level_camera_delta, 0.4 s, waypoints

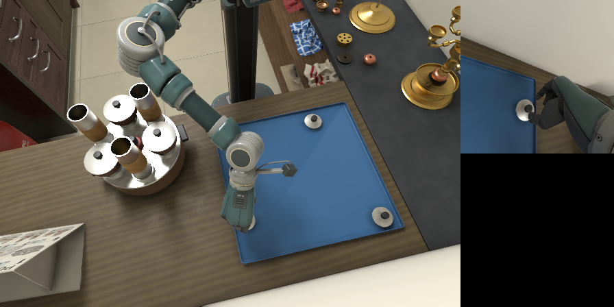R 1 745 161, 0 100 1, -18 1 -98, 18, tips 15 24 124, 15 70 125, 6 43 74, -10 40 66, -21 39 59. Base. Camera 811, -5 90 43, 100 5 0

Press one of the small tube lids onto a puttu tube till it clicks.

R498506501500500500499i500500500m500500500r500500500l500501500 B500500500
